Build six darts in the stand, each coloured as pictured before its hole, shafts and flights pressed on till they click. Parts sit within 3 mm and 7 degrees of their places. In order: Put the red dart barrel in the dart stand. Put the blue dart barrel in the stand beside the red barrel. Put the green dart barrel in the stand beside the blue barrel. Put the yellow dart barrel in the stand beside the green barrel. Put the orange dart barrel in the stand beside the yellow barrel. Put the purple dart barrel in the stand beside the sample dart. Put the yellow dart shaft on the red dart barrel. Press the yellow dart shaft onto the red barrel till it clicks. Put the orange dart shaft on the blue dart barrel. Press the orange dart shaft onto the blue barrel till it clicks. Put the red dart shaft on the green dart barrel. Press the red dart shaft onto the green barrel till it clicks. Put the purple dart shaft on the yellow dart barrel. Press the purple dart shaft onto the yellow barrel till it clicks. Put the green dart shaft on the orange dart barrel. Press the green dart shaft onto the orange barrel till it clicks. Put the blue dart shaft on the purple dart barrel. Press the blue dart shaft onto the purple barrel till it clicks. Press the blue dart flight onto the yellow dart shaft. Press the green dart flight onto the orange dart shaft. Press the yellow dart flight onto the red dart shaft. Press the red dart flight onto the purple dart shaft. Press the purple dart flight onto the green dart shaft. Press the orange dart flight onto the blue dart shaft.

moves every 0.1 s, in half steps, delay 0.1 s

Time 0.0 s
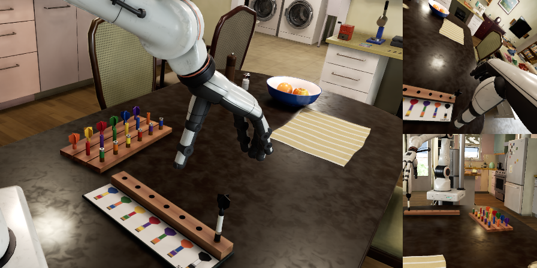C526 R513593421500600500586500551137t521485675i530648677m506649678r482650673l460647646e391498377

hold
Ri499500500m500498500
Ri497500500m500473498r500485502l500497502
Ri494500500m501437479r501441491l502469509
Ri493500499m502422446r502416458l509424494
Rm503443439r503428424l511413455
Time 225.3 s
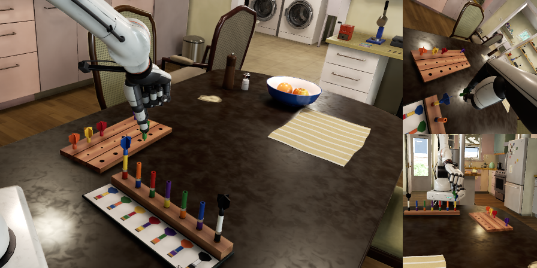C526 R469612488516599503502496600000t521552676i523576678m509564589r485560579l469560572e408498385

R497494420
R497506439t506532487r500501500
R498514462497500500500
R498518480
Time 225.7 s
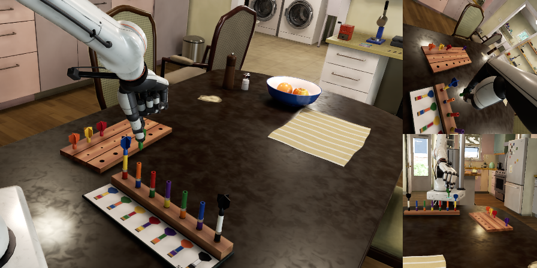C526 R469612472517599503502496600000t521552676i523576678m509564589r486561580l469560572e398498374

R501514492
hold
hold
hold
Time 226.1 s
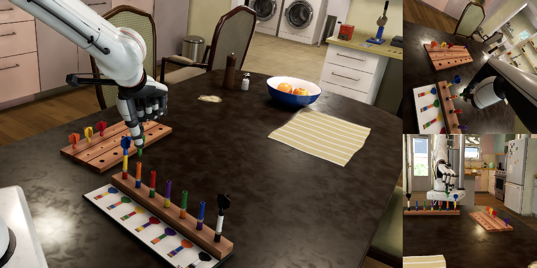C526 R469614471517599502502497600000t521552676i523576678m509564589r486561580l469560572e398498375

hold
hold
R500500500
hold
hold
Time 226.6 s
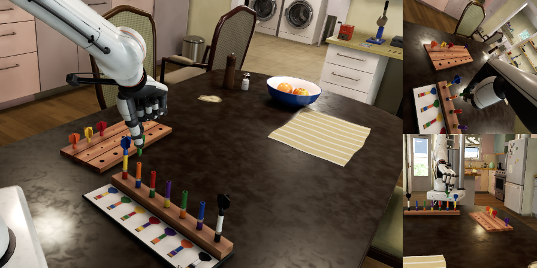C526 R469614471517599502502497600000t521552676i523576678m509564589r486561580l469560572e399498375

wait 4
R500510500497500503500
R501518502494500505500i506469486
R503518500
R500512497
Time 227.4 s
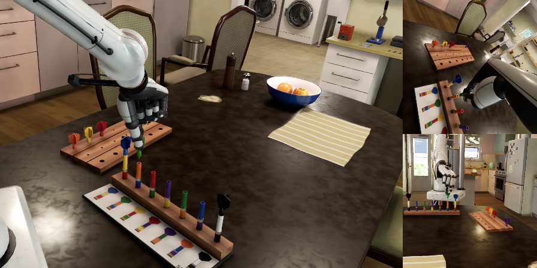C526 R469616471515599500502500600000t521552676i523576678m509564589r486561580l469560572e401497377

R500508497
R500506500
R500504500
R499504498
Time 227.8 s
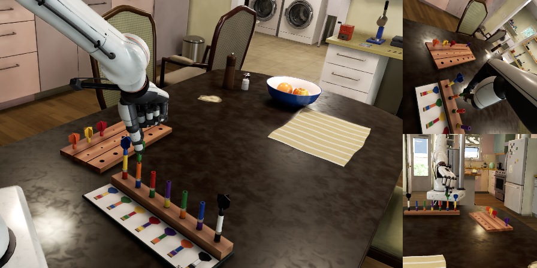C526 R469619471514599500502500600000t521552676i523576678m509564589r486561580l469560572e402497378

R500504497
R502506499
R500510497
R499514496
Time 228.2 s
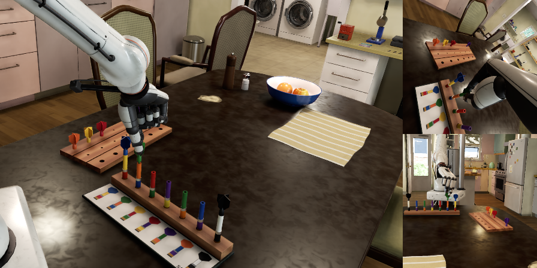C526 R469620471514599500502500600000t521552676i523576678m509564589r486561580l469560572e403497379

R496514495
R497512497498500501500
hold
hold
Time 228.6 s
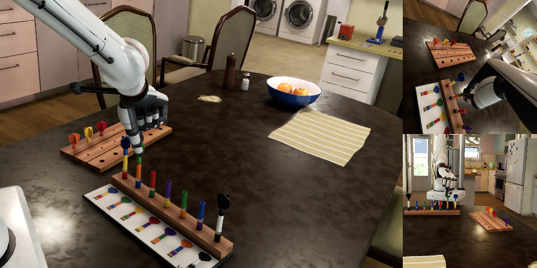C526 R469620471514599499503500600000t521552676i523576678m509564589r486561580l469560572e403497379

R499518496
R498524494500500503500
R498524494t504532487i506468484
R496524495
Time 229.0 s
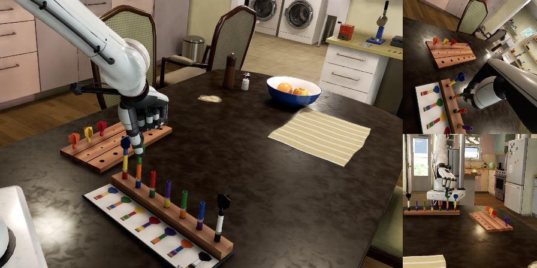C526 R468622471514599500503500600000t521552676i523576678m509564589r486561580l469560572e404497380

R497514497
R497510497
R500508500500500500500
R500504500
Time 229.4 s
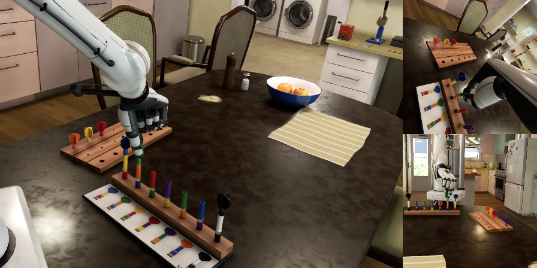C526 R469622471514599500503500600000t521552676i524576678m509564589r486561580l469560572e404497380

hold
hold
R499502498t503524491i504475489
Rt501508498i501491497
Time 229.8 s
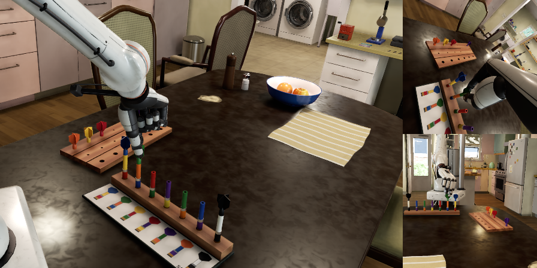C526 R469622471514599500503500600000t520552676i523576678m509564589r486561580l469560572e404497380

Rt500499500i501500500
Ri501501500
Rt500499500i500502500
Rt500498500i500502500
Rt500495500i499507500m500499502r500499502l500499502
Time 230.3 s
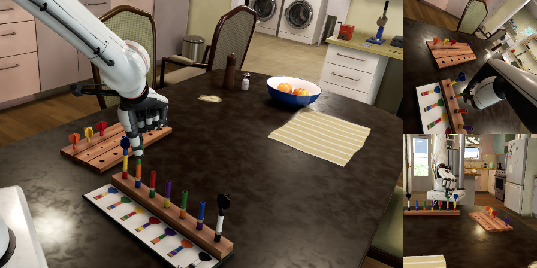C526 R468622471514599500503500600000t520549676i524578678m509564589r486561580l469560572e404497380

R502498499t501488500i498515499m500500503r500498506l500500504
R502492499t501483500i497521499m500498510r500498505l500498505
R502486499t501487500i498516500m500499506r500498509l501497508
R499470498t500495500i499508500m500499510l501498505
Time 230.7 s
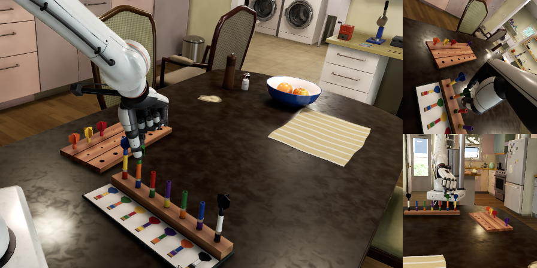C526 R469621471514599500503500600025t521533676i521598678m509562597r486558586l468557578e403497379

R496456501m500500507r500499507l501500504
R485446516500496500500i500499500m500500507r500500503l501500502
R471448536500494500500r500500503l501500502
R457472557500490500500
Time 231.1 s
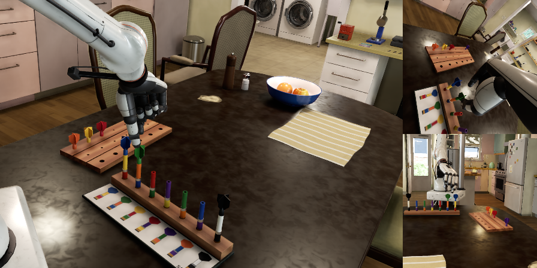C526 R466611474514599500501500600026t521533676i521600678m509562604r486557592l469557582e400498376

R444496573500488500500m500500501l500499502
R438514578500486500500
R440522577501486502500l501499501
R441526575501486502500
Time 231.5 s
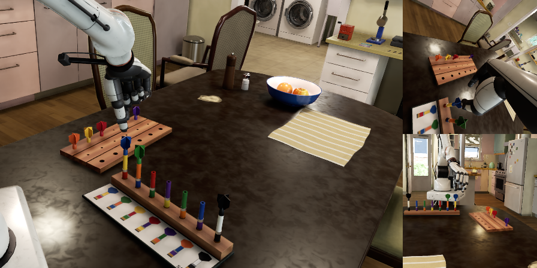C526 R454611490515599500492501600026t521533676i521599678m509561605r486557594l469556584e403497379

R438528575501486502500l501500500
R440528574504488502500
R440528574504488502500
R440528574504486502500
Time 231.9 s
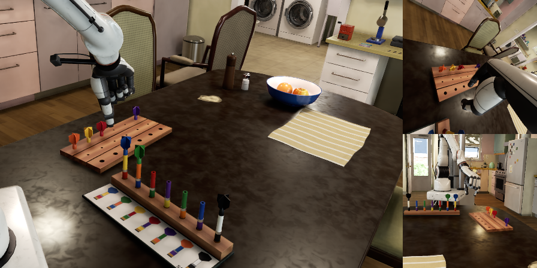C526 R440618509514599501481502598026t521533676i521599678m509561605r486557594l470556584e410499395

R441528575504486502500
R443528574504488502500
R444530570503488500500
R448532562501488502500
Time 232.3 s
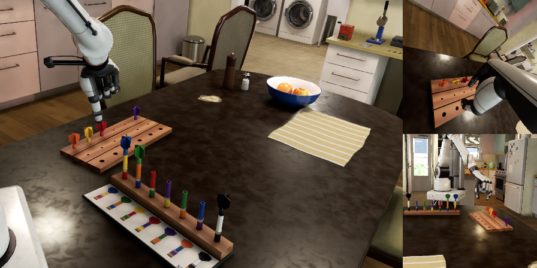C526 R429624523514599503473501596026t521533676i521599678m509561605r486557594l470556584e412501406

R457532554503490503500
R472530535504494502500
R483530520
R492520509
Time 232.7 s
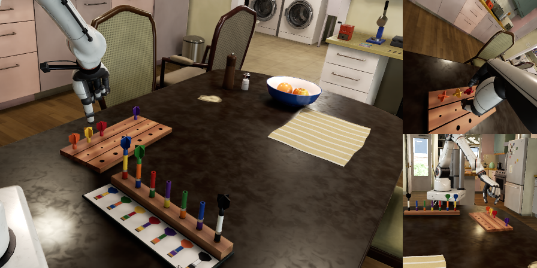C526 R421631534514599503466502594026t521533676i521599678m509561605r486557594l470556584e412506418

R498512501
hold
R500500497
hold
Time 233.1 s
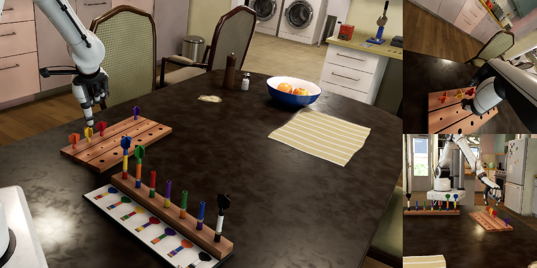C526 R420634535513599504467500594026t521533676i521599678m509561605r486557594l470556584e412507421

hold
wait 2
R500498497500498500500
hold
hold
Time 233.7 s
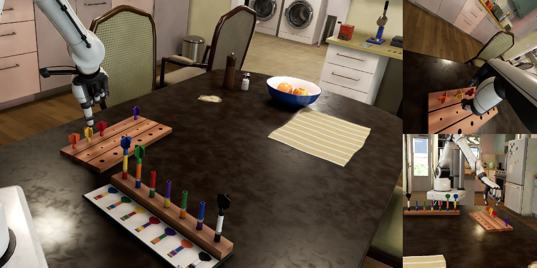C526 R420634534513599504466500594026t521533676i521599678m509561605r486557594l470556584e412507421

R500498500
hold
hold
hold
R500514497500502500500t500504500i500496500
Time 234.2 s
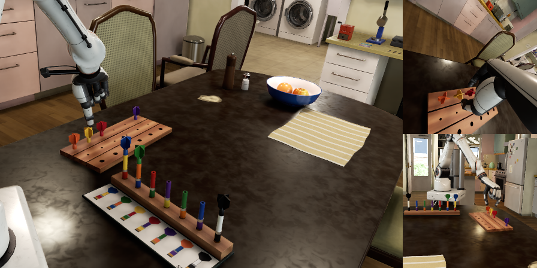C526 R420634535513599504466500594026t521533676i521599678m509561605r486557594l470556584e412508421

R500530500
R500540500t500504500i500496500
R502540499501500502500t500504500i500496500
R500530497i500496500
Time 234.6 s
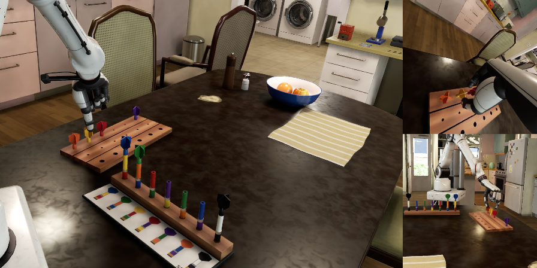C526 R420641535513599504467501594020t521538676i522596678m509561605r486557594l470556584e413510426

R500518497t500503500i500495500
R499506498t500503500i500495500
Rt500504500i500495500
Rt500504500i500495500
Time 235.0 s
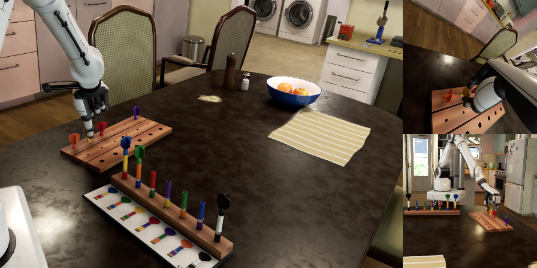C526 R420645535512599504467500594013t521541676i522590678m509561605r486557594l470556584e413511427

Rt500504500i500495500
Rt500504500i501495500
Rt500504500i501495500
Rt500504500i501495500
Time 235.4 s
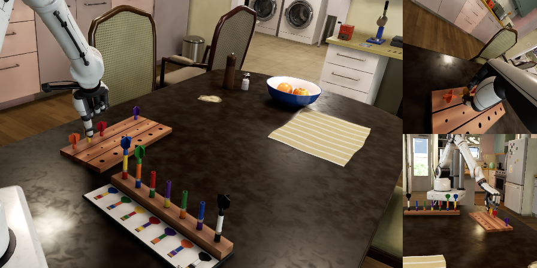C526 R420645535512599504467500594005t522546676i523584678m509562605r486557594l470556584e413511427

Rt500504500i500495500
Rt500504500i500495500
Rt499504500i500495500
Rt501510497i502489496m500500499r500500498l500500499
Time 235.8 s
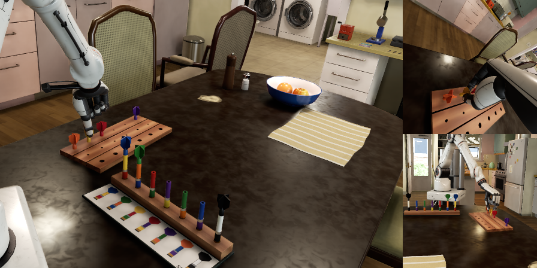C526 R420645535512599504467500594000t522550677i523580679m509562605r486557594l470556584e413511427

Rt502522492i504477490m500500496r500500496l500500496
Rt504532486i506469484m500499495r500500496l501500496
Ri506470486m500500495r500500496l501501496
Rt504532487i506469486m500500495r500500496l501501496
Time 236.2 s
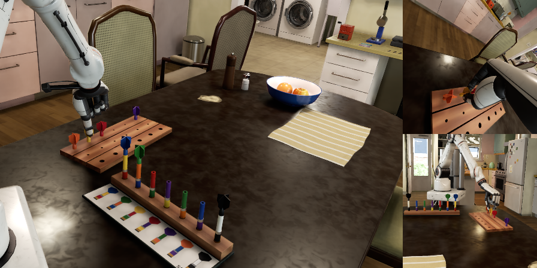C526 R420645535512599504467500594000t521552676i523577678m509561602r486557591l470556581e413511427

Rt504531488m500500495r500500496
Rm500500496r500501496l500501497
R500492497m500500496r500501496l500501497
R502486496m500500496r500501496l500501497
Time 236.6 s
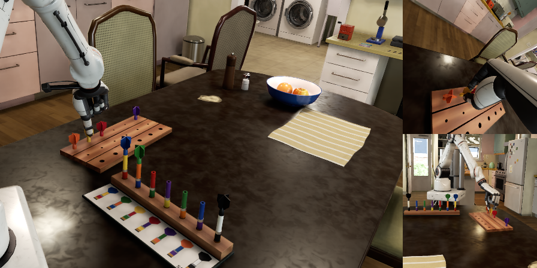C526 R420645535512599504467500594000t521553676i523577678m509561596r486557586l470557577e413511427

R503470495
R508454488500502500500m500501496r499501497l500501497
R523444469500504500500
R539442450500506500500
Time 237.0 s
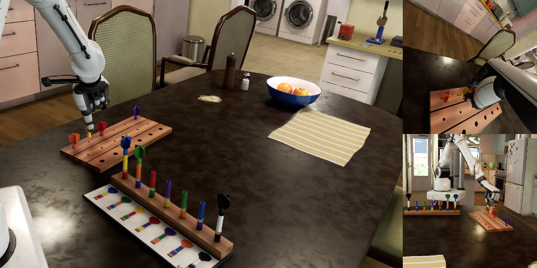C526 R421639534513599505467500594000t521553676i523577678m509562592r486558582l469558574e413509423

R549442438502508499500m500501499r500502498l500501499
R554444431500510500500
R556448427500510500500
R557450429499510498500
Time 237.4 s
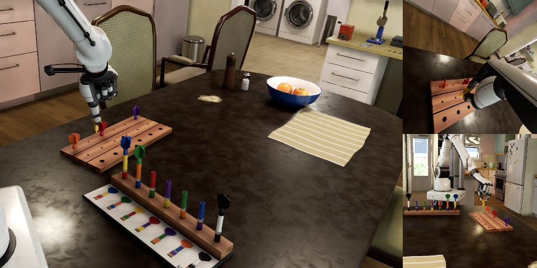C526 R431626522513599505473498596000t521553676i523577678m509563590r486560580l469559572e412502407

R557452429499510498500
R557450426499510498500
R559450425499510498500
R559450427499510498500
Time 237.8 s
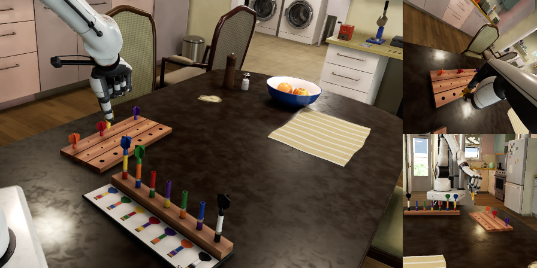C526 R444614504514599506481496598000t521553676i523577678m509564590r486560579l469560572e408498387

R559452427499510498500
R559454427499510498500
R560458423497510500500
R560460423497510500500
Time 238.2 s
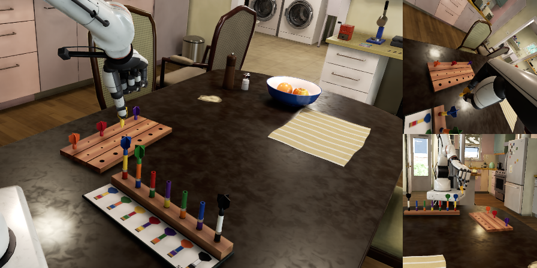C526 R455605491515599507488495599000t521553676i523577678m509564590r486560579l469560572e402497377

R563468421499512498500
R565480419499512498500
R563504423499510498500
R560526429499510498500
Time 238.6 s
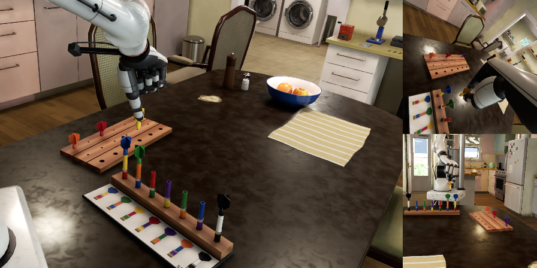C526 R470598472515599507497494600000t521553676i523577678m509564590r486560579l469560572e394498372

R543550446497508500500
R528564465
R514558485497502497500
R506544495
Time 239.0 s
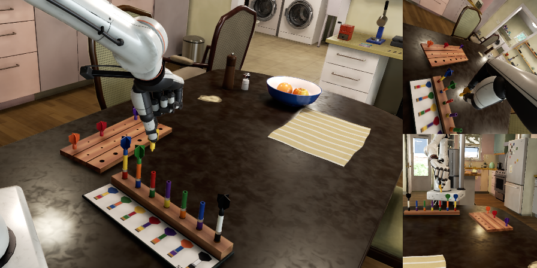C526 R479609462515599506501494600000t521553676i523577678m509564590r486560579l469560572e397498376

R500528497
R500514497
R500504497500500500500
hold
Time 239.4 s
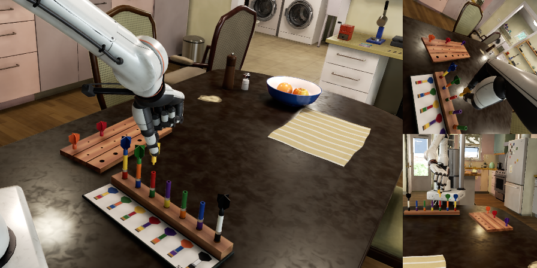C526 R479614461517598505502495600000t521553676i523577678m509564590r486560579l469560572e399498377

R500500500
hold
hold
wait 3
R500510500502500499500
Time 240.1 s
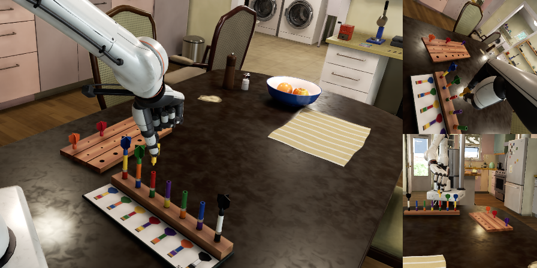C526 R479614461516599505502495600000t521553676i523577678m509564590r486560579l469560572e399498377

R500518500
R499518498
R499512498
R502508499
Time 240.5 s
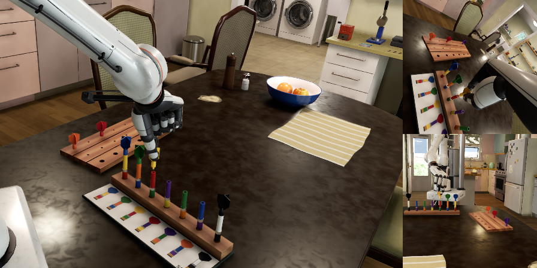C526 R479618462517598505502494600000t521553676i523577678m509564590r486560579l469560572e401497378

R502506499
R500504500
R500504500
R500504500
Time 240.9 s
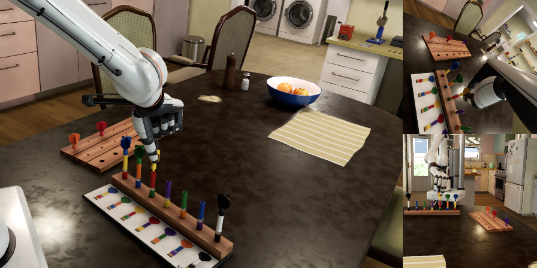C526 R479619462517598505502494600000t521553676i523577678m509564590r486560579l469560572e402497379

R500506497
R499510496
R497514497
R497512497
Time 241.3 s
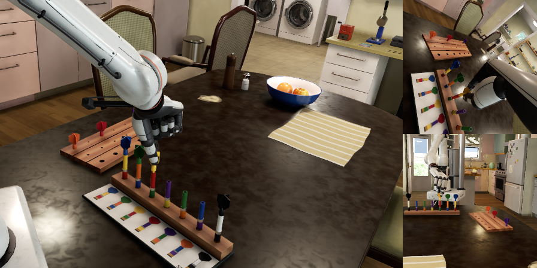C526 R479621462517598506502494600000t521553676i523577678m509564590r486560579l469560572e403497380

Rt506531487r499501500
hold
hold
R497516497
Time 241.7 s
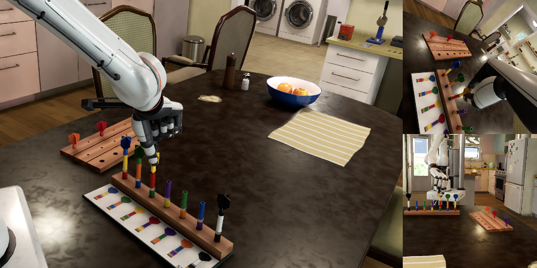C526 R479621461517598506502494600000t521553676i523577678m509564590r485561579l469560572e403497380

R499524496498500501500
R499524496
Rt504530488i506469485
R497514497
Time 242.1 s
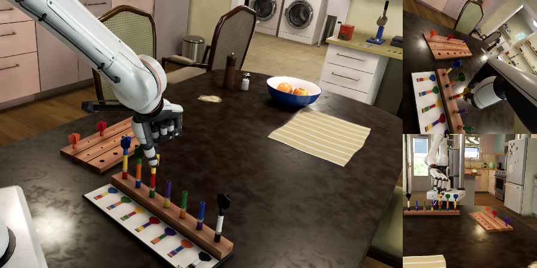C526 R479622461517598506502494600000t521553676i523577678m509564590r485561579l469560572e404497380

R499510498
R499506498
R500502500500500500500
hold
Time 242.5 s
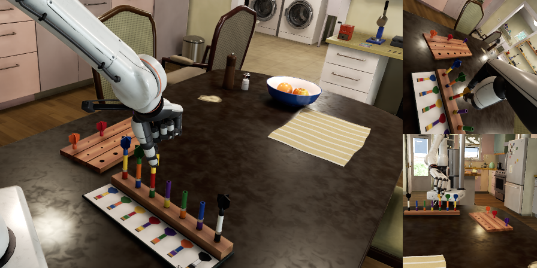C526 R479622461517598505502494600000t521553676i523577678m509564590r485561579l469560572e404497380

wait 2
R499500498t502516495i503484494
Rt500501500i500499500
Rt500499500i500501500
Rt500499500i499501500
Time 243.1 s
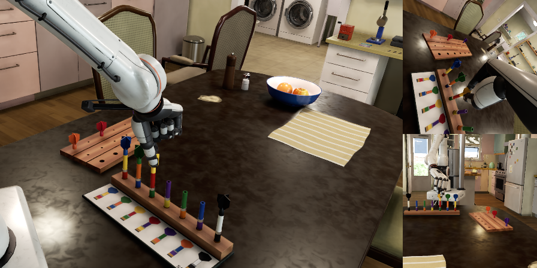C526 R479622462517598505502494600000t521552676i524577678m509564590r485561579l469560572e404497380

Rt500498499i499502499
Rt500498500i499503500
Rt501491500i499511500m500498504r500498505l501498505
R502498499t501484500i499519499m500496506
